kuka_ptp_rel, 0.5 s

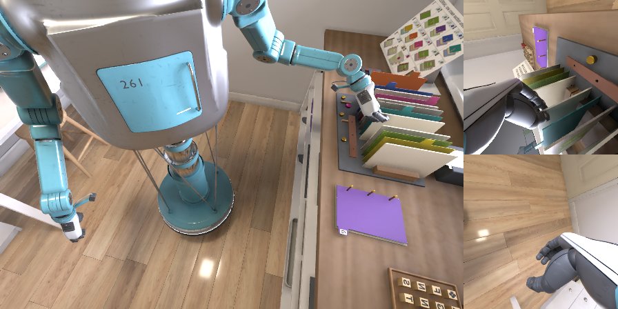R joints -23 18 7 80 2 -48 7, 145 -444 619, -51 -21 -84, 86 -24 -46, 40, tips 15 19 125, 21 74 125, 4 75 126. L joints -25 27 56 86 79 -38 -119, 250 717 893, 33 76 -55, -89 44 7, 0, tips 15 -41 124, 21 -53 125, 3 -54 124. Torso joints 379. Base. Camera 565 26 1464, -51 19 -84, 35 94 0

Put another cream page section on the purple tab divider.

R: PTP_REL {A1 0.01, A2 0.02, A3 0.00, A4 -0.05, A5 0.04, A6 0.04, A7 -0.02}
R: GRIP(40.5)
L: PTP_REL {A1 -2.98, A2 3.68, A3 6.93, A4 -0.11, A5 13.90, A6 -10.75, A7 -5.98}
